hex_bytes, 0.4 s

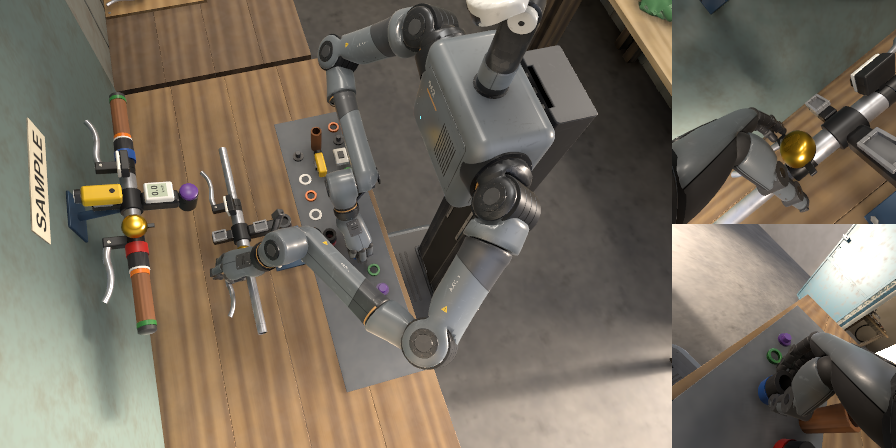R 104 1312 517, -1 100 0, 41 0 -91, 30, tips 17 21 123, 25 68 125, 6 67 124, -13 41 65. L -190 1181 407, -4 100 7, 99 3 15, 90, tips 17 6 124, 29 -101 124, 6 -99 125, -13 -40 66. Base. Camera 2210, 3 91 41, 100 -3 0

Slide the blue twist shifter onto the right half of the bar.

7FC7E7791800800800D8D7F78207ED7F47E17F88007EC7F87FF8017E07D981178F8008008001268008008007F782B814800800800800800800800800800
